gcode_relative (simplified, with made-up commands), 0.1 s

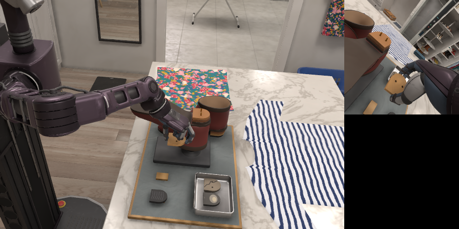R 546 -123 1083, 0 0 -100, 100 1 0, 48, tips 13 9 105, 21 69 105, 5 69 105, -8 35 48, -18 35 43. Base. Camera 585 -879 1752, -6 79 -61, 99 11 4

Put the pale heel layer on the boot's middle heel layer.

G91 G1 X10.7 Y13.1 Z13.4 A0.0 B0.0 C0.0 S33.3
